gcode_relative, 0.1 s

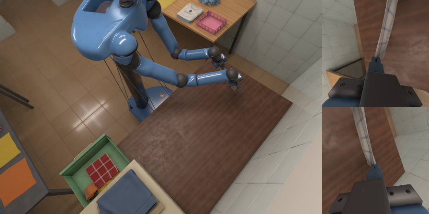R 740 29 161, 35 36 -87, 66 56 50, 2. L 625 163 160, 42 28 -86, -66 -57 -50, 2. Base. Camera 481 -750 1232, -19 38 -90, 96 28 -8

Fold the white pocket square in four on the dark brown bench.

T1 G91 G1 X0.0 Y0.0 Z0.0 A0.0 B0.0 C0.0 S1.6
T2 G91 G1 X0.0 Y0.0 Z0.0 A0.0 B0.0 C0.0 S1.6
M100 (base) -17.6 -20.3 1.9
